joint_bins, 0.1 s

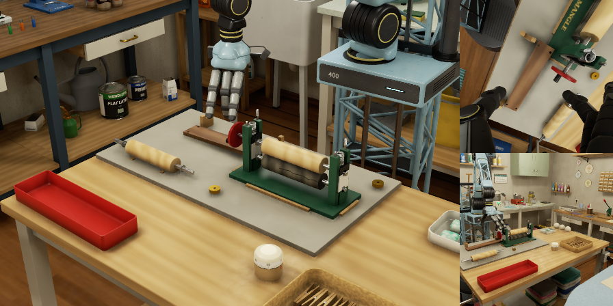R joints 14 16 -3 121 1 43 -41, 562 -151 177, 0 0 -100, 92 40 0, 112, tips 0 -72 176, 30 124 157, 0 63 178, -30 124 157. Torso joints 491. Base. Camera 1923 916 936, -69 -55 -47, -61 79 -2

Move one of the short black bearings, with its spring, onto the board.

128 127 131 127 127 130 118 159 128 130 128 128 128 128 128 125 128 128 128 128 128 128 128 128
